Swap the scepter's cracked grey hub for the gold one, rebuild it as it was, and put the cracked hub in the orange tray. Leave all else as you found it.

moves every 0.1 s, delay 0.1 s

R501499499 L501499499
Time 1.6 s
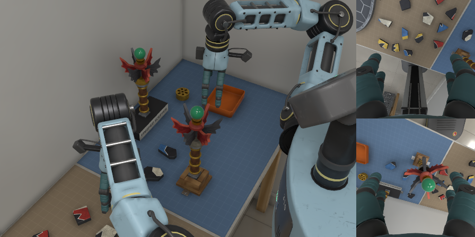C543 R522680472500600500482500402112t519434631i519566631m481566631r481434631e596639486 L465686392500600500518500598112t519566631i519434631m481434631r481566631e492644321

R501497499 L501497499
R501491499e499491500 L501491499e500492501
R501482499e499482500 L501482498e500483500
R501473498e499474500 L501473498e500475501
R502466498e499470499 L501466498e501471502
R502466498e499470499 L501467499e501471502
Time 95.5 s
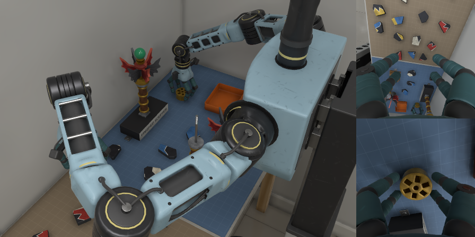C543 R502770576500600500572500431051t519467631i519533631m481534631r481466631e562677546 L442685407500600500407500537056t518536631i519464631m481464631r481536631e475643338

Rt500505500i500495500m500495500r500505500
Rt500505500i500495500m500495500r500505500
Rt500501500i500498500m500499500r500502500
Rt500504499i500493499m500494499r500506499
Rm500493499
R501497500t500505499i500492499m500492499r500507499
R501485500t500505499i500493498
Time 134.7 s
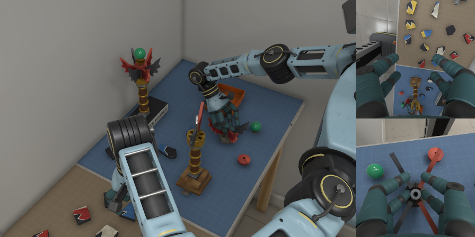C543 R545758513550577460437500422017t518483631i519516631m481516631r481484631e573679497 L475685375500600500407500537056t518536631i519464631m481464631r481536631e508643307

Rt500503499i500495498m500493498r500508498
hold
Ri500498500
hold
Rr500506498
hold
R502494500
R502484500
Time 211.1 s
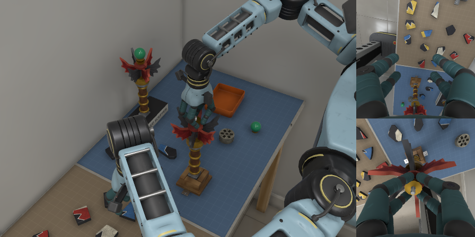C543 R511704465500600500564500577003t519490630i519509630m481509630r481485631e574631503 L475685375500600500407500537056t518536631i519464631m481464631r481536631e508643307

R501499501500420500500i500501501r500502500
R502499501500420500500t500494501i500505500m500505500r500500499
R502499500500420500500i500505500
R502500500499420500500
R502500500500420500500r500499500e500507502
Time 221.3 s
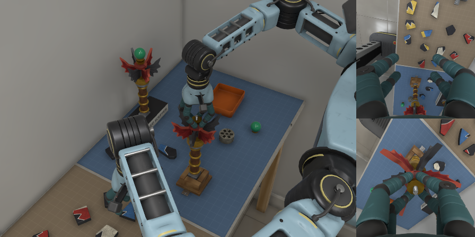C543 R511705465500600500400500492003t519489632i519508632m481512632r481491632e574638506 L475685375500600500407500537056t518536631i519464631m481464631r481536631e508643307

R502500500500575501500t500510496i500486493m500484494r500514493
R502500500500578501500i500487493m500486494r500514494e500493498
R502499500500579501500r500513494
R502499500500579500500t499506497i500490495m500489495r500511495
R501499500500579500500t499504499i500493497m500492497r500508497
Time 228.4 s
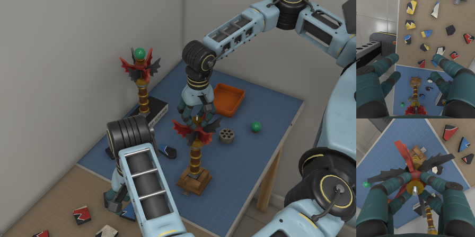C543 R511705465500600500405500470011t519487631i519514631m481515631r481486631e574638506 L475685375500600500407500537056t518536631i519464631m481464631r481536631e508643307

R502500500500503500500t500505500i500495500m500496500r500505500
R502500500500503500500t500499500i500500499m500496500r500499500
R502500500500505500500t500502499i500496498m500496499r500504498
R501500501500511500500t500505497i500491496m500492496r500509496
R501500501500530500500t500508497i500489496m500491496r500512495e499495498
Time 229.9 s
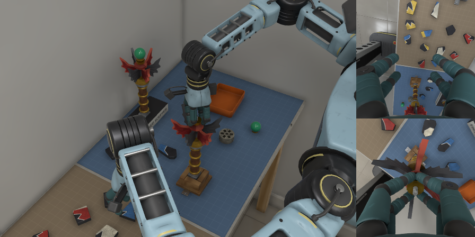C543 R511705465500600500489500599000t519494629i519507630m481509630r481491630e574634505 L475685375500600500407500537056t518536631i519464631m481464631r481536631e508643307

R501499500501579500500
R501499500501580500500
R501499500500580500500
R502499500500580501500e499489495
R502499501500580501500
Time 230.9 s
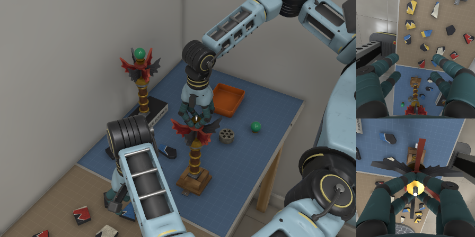C543 R511705465500600500589500455000t519494629i519507630m481509630r481491630e574626501 L475685375500600500407500537056t518536631i519464631m481464631r481536631e508643307

R502499500500580500500
R502499501500580500500
R502500500500580500500
R501499500500580500500e498485487
R501499501500576500500
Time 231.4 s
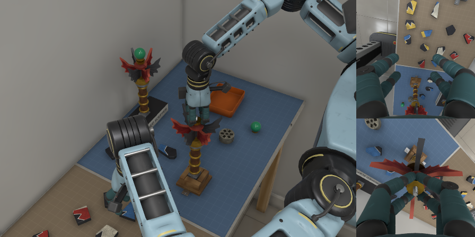C543 R511705465500600500503500400000t519494629i519507630m481509630r481491630e574620497 L475685375500600500407500537056t518536631i519464631m481464631r481536631e508643307

R501499501500556500500
hold
hold
hold
hold
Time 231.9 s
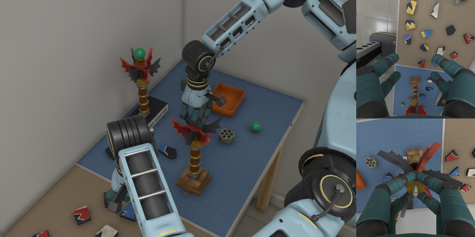C543 R510705465500600500438500422000t519494629i519507630m481509630r481491630e573616494 L475685375500600500407500537056t518536631i519464631m481464631r481536631e508643307

hold
Rt499504498i500491496
R502499500500498500500t499501499i500495498m500495498r500506497
R502499500500495500500t499495501i500503500m500502500r500499500
R502499500500490500500t499491501i500509501m500507501r500493500
R501499500500472500500t500491501i500509501m500508501r500493500
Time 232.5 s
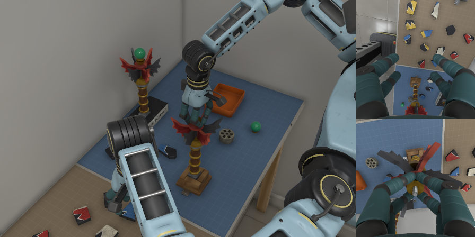C543 R511705465500600500439500421000t519492630i519508630m481509630r481490630e573616494 L475685375500600500407500537056t518536631i519464631m481464631r481536631e508643307

R501500500499452500500t500492501i500509501m500508501r500493500
R501500501499436500500i500504501m500504501r500496501
R501500501499428501500t500499500i500501500m500501500r500499500
R502500501500425501500t500501500r500501500
R502500500500424501500i500499500m500499500r500501500e500513508
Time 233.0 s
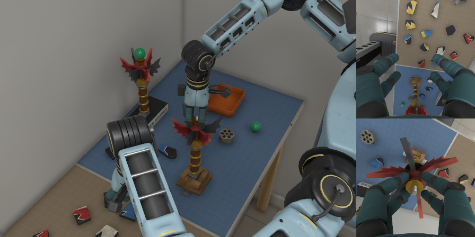C543 R510705465500600499495500400020t519482631i519518631m481517631r481482631e573620497 L475685375500600500407500537056t518536631i519464631m481464631r481536631e508643307

R502499500500424500500
R502499500500424500500
R501499500500424500500
R501500501500424500500
R501500501500424501500
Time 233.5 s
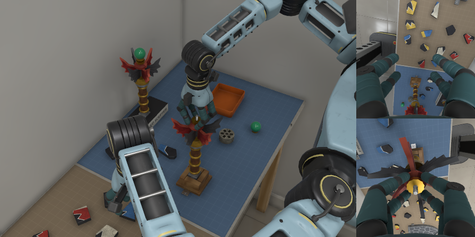C543 R511705465501600500583499444018t519483631i519517631m481517631r481483631e574625501 L475685375500600500407500537056t518536631i519464631m481464631r481536631e508643307

R502500500500424501500e499510504
R502499500500424501500
R502499500500424500500
R502499500500424500500
R502500500500424500500
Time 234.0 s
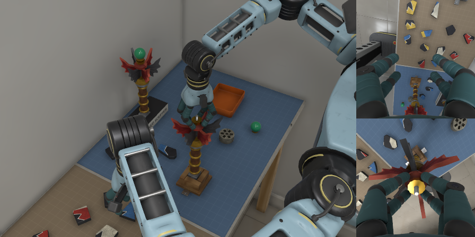C543 R511705465500600500590500543018t519483631i519517631m481517631r481483631e574630503 L475685375500600500407500537056t518536631i519464631m481464631r481536631e508643307

R501500501500424500500e500508503
R502500501500424500500
R501499501500424500500
R502499500500428500500
R502500500499447500500
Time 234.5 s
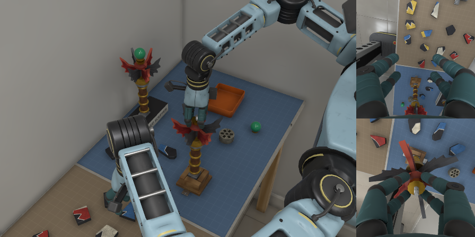C543 R511705465500600501510499599018t519483631i519517631m481517631r481483631e574633504 L475685375500600500407500537056t518536631i519464631m481464631r481536631e508643307

hold
R502500501500487500500
hold
hold
hold
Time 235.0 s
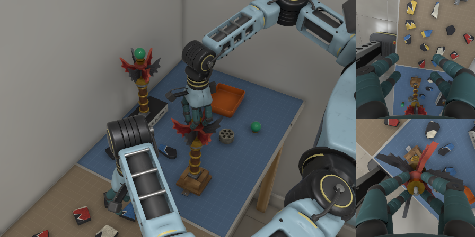C543 R511705465500600500464500593018t519483631i519517631m481517631r481483631e574635505 L475685375500600500407500537056t518536631i519464631m481464631r481536631e508643307

R501499500500501500500t500504500i500495500m500495500r500505500
R501500500500502500500
R501500500500503500500t500504500i500495500m500495500
R501500500500503500500t500504500i500495500m500495500r500505500
R502500500500503501500t500504500i500495500m500495500r500505500
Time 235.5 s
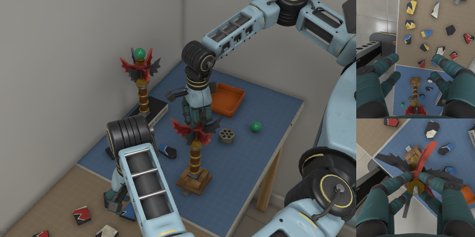C543 R511705465500600501466500594009t519487631i519512631m481512631r481487631e574635505 L475685375500600500407500537056t518536631i519464631m481464631r481536631e508643307

R502500500500504501500t500505500i500495500m500495500r500505500
R502500501500505500500t500505500i500499500m500494500r500500499
R501501501500510500500t500505500m500494499r500500499
R501501501499528500500t500502499i500496498m500496498r500503499e499496498
R501501500500549500500t499504498i500491497m500491496r500509498
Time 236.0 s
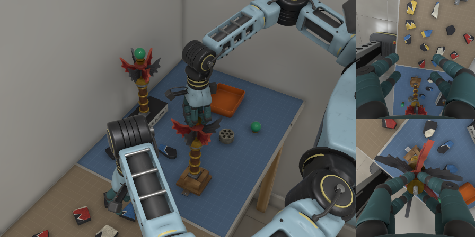C543 R511705465500600500478500598003t519491632i519511632m481510632r481488631e574634505 L475685375500600500407500537056t518536631i519464631m481464631r481536631e508643307

R502501500500564500500t499507496i500486494m500487493r500513495
R501501500500572500500t499509496i500486494m500485493r500514494
R501501501500575500500
R502500501500576500500e499492496
R502500501500576500500
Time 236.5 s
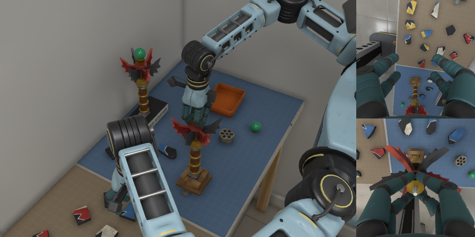C543 R511705465501600500565500576000t519492631i519507631m481508631r481492631e574632504 L475685375500600500407500537056t518536631i519464631m481464631r481536631e508643307

R501500501500576500500
R501500500500576500500e499489494
R501500500500576500500
R501500500500576500500
R502500501500576500500
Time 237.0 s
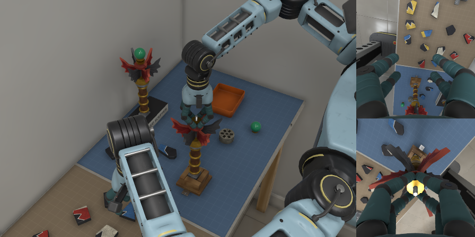C543 R511705465500600500600500494000t519492631i519507631m481508631r481492631e574628502 L475685375500600500407500537056t518536631i519464631m481464631r481536631e508643307

R501500501500575500500
R502500501500575500500
R501501500500575500500e498486490
R501501500500576500500
R501501500500576500500
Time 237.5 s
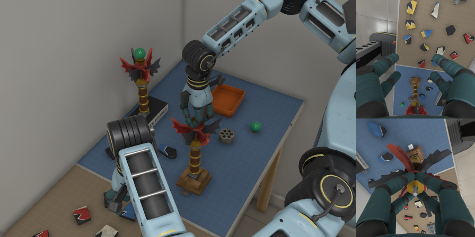C543 R511705465500600500538500408000t519492631i519507631m481508631r481492631e574622499 L475685375500600500407500537056t518536631i519464631m481464631r481536631e508643307

R501500501500576500500
R501500501500576500500
R502500501500572500500
R502500501500553500500
R502500501500531500500
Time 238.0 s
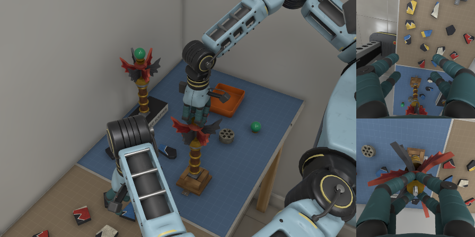C543 R511705465500600500451500413000t519492631i519507631m481508631r481492631e573618495 L475685375500600500407500537056t518536631i519464631m481464631r481536631e508643307

hold
hold
hold
R501500500
Rt500506498i500491496m500490496r500509496
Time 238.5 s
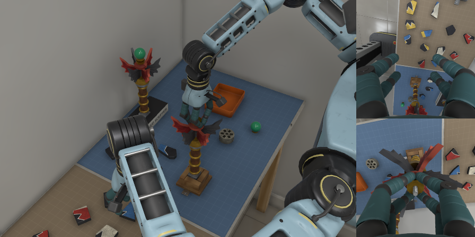C543 R511705465500600500436500423000t519492631i519507631m481508631r481492631e573617494 L475685375500600500407500537056t518536631i519464631m481464631r481536631e508643307

R501500500500499500500t500502499i500497499m500497499r500503499
R501500500500498500500t500499500i500501500m500501500r500499500
R502501500500496500500t500497500i500503500m500503500r500497500
R502501501500490500500t500495500i500505500m500505500r500495500
R502501501500472500500t499492500i500508500m500508500r500493500
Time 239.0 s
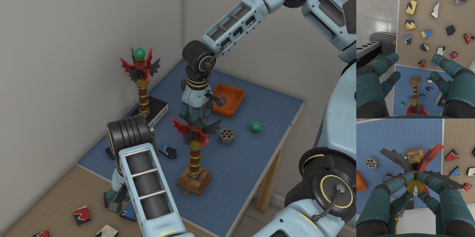C543 R511705465500600500438500421004t519490631i519510631m481510631r481489631e573617494 L475685375500600500407500537056t518536631i519464631m481464631r481536631e508643307

R501500501499451500500t499492500i500509500m500508499r500492500
R501500500499436500500t499496500m500504499r500495500
R501499500500428500500i500502500m500501500r500499500
R502499500500425501500t500501500i500499500r500501500
R502499500500424500500m500499500
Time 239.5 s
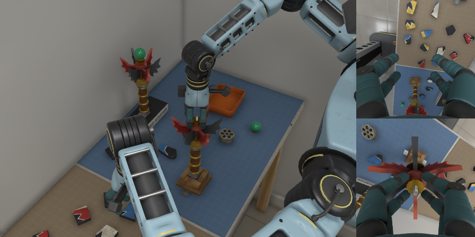C543 R511706465500600500504500400020t518482631i519518631m481517631r481482631e573621498 L475685375500600500407500537056t518536631i519464631m481464631r481536631e508643307

R501499500500424500500e500512507
R501500501500424500500
R501500501500424500500
R502500500500425500500
R502500500500424500500
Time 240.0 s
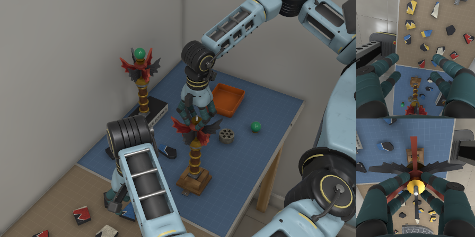C543 R510706465501600500588500452018t518483631i519517631m481517631r481483631e574626501 L475685375500600500407500537056t518536631i519464631m481464631r481536631e508643307

R502500500500424500500e500511505
R502499500499424500500
R501499501499424500500
R501499500499424500500
R501500501500424501500e500508503
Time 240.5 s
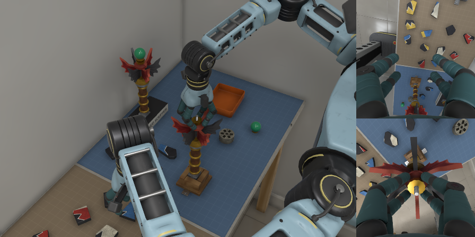C543 R511706465501600500586499550018t518483631i519517631m481517631r481483631e574630503 L475685375500600500407500537056t518536631i519464631m481464631r481536631e508643307

R502500501500424501500
R502500501500424501500
R502499500500424500500
R502500500500428500500
R501500500500447500500
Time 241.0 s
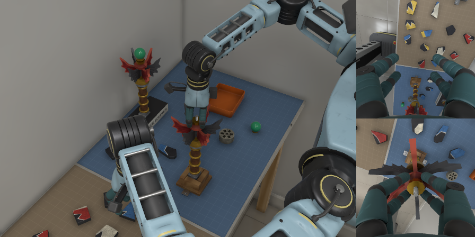C543 R511706465500600500492500600018t518483631i519517631m481517631r481483631e574634505 L475685375500600500407500537056t518536631i519464631m481464631r481536631e508643307

R501500501500469500500
hold
hold
R502499500
hold
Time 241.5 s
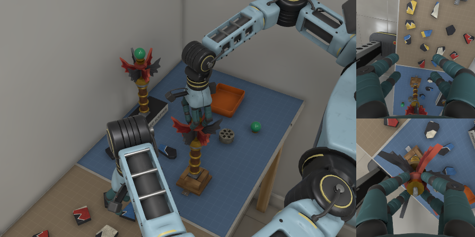C543 R511706465500600500465500594018t518483631i519517631m481517631r481483631e574635505 L475685375500600500407500537056t518536631i519464631m481464631r481536631e508643307

Rt500504500i500495500m500495500r500505500
R502500500500501500500
R501500500500502500500t500504500i500495500r500505500
R501500500500503500500t500504500i500495500m500495500r500505500
R501500500500503500500t500504500i500495500m500495500r500505500
R501500500500503500500t500504500i500494500m500495500r500506500
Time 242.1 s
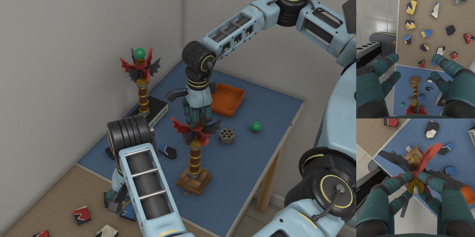C543 R511705465500600501467500594008t518488631i519512631m481513631r481487631e574635505 L475685375500600500407500537056t518536631i519464631m481464631r481536631e508643307

R501501501500504500500t500499500i500494499m500500499r500506499
R502501501500505500500t500499500i500494499m500500499r500507499e500497499
R502501501499511500500t500503499i500495498m500494498r500506498
R502501500500528501500t500507497i500490495m500489496r500510495
R501501500500548500500t500510496i500486493m500484494r500515493
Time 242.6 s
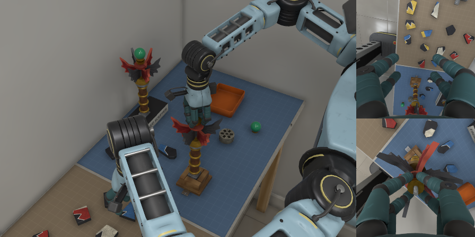C543 R511705465500600500475500597003t518490631i519508632m481511631r481490632e574634505 L475685375500600500407500537056t518536631i519464631m481464631r481536631e508643307

R501501501500564500500i500486493
R501501501500572500500e499491496
R501501501500575500500
R502501500500576500500
R501501500500576500500i500489495
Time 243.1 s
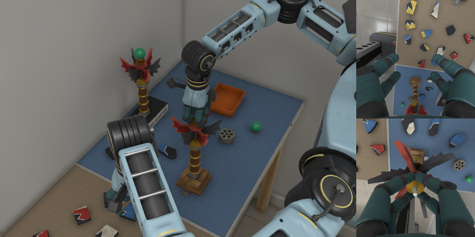C543 R511705465501600500549500587000t519492630i519506630m481509631r481492631e574632504 L475685375500600500407500537056t518536631i519464631m481464631r481536631e508643307

R501501500500576500500t500504499i500492497m500490496r500509496
R501501501501575500500t500503499i500494498m500492497r500508497
R502501501501575500500
R502501501500575500500e499489494
R501501501500576500500
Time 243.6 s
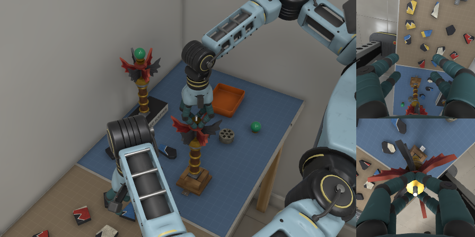C543 R511705465500600500600500504000t519492630i519506631m481509631r481492631e574629502 L475685375500600500407500537056t518536631i519464631m481464631r481536631e508643307

R501501501500576500500
R501501501500576500500
R501501500500575500500
R502501500500575500500
R502501500500576500500e498486489
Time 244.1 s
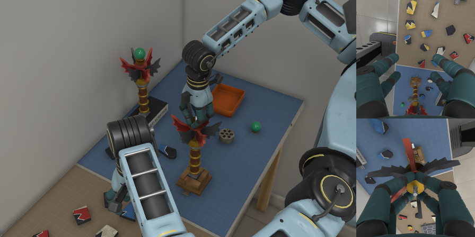C543 R511705465500600500556500417000t519492630i519506631m481509631r481491631e574624500 L475685375500600500407500537056t518536631i519464631m481464631r481536631e508643307

R502501501500576500500
R501501501500576500500i500494497
R501501501500572500500m500490496r500507497
R501501500500553500500t499506498i500495497m500488495r500507496
R501500500500500500500t499506498i500498499m500490496r500503498
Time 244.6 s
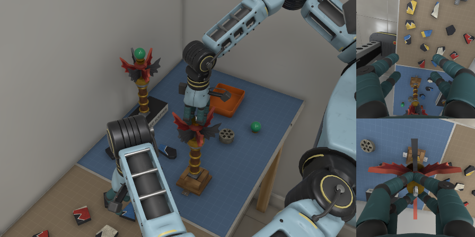C543 R511706465500600500452500412000t519492630i519499628m481509631r481499629e573618495 L475685375500600500407500537056t518536631i519464631m481464631r481536631e508643307

R501499501t499506498i500499500m500490496
Rt499508497i500498499m500488495r500502499
Rt499507497i500495497m500487494r500506497
Rt499507497m500487494
hold
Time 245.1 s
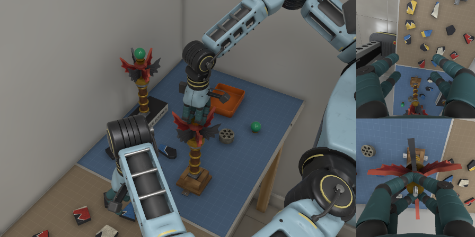C543 R510706465500600500459500409000t519493630i519500628m481507631r481498629e573619496 L475685375500600500407500537056t518536631i519464631m481464631r481536631e508643307

hold
hold
hold
hold
Rt499504498i500498498m500491496r500504498
Rt499496500i500508501m500501499r500494501
